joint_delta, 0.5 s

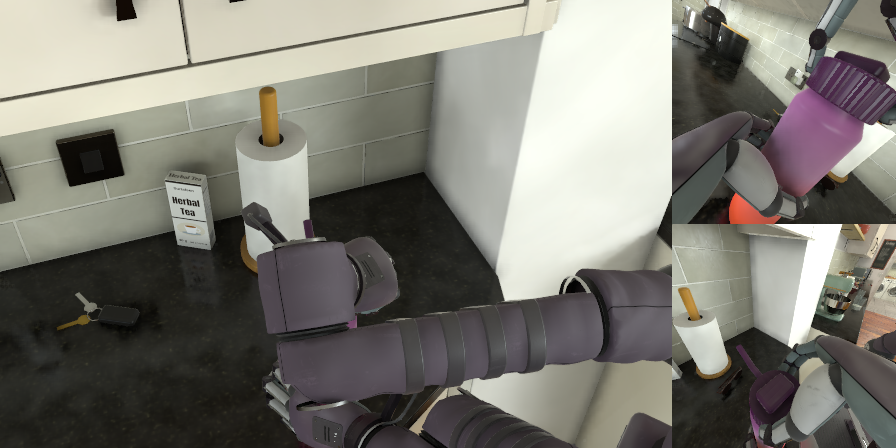R joints -72 54 -33 58 -28 111 155, 536 88 269, 45 -15 -88, -31 -95 0, 68, tips 14 -3 140, 23 80 140, 6 80 140, -9 36 57, -23 35 53. L joints -24 0 -5 142 16 -28 43, 540 83 128, 48 -77 -42, -85 -53 -1, 68, tips 16 -2 140, 21 -85 141, 4 -87 141, -12 -89 136, -27 -82 120. Torso joints 454. Camera 193 578 934, 41 -61 -68, -83 -56 0

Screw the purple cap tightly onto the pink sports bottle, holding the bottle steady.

R497516478486517505488505t500497500i499503500m500503500r500499500l500499500 L500500500502499497500485t498458493i499527494m500516497r500508499l500502500
